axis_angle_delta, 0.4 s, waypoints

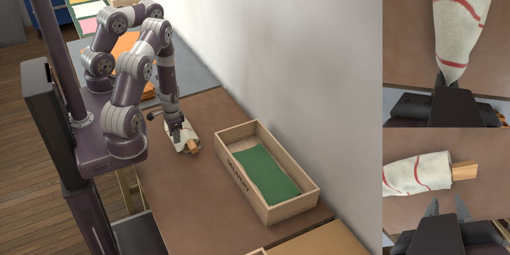R 279 25 888, 0 0 -100, 1 -100 0, 41. L 342 275 845, 1 0 -100, -100 2 -1, 9. Base. Camera -11 -1060 1923, 24 71 -66, 93 -37 -6

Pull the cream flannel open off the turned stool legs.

right position: 0.5 0.0 -7.3; rotation: -0.01 0.05 -1.00 2.4
left position: 0.0 0.0 0.0; rotation: 0.95 0.31 -0.05 0.1; gripper: 0.7
base: 0.0 0.0 0.0
